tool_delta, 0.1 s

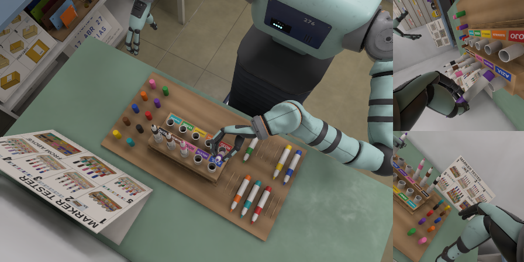R -159 666 520, 0 100 0, -54 0 -84, 81, tips 13 -10 103, 18 89 104, 3 90 105. L 53 745 197, -48 45 -76, 86 6 -51, 14, tips 12 -26 104, 18 -52 106, 3 -53 105. Base. Camera 922, -2 94 34, 100 2 0

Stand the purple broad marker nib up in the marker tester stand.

R500500500500500500500 L492478495500482503486t500492498i500506498m500502499 B500500500
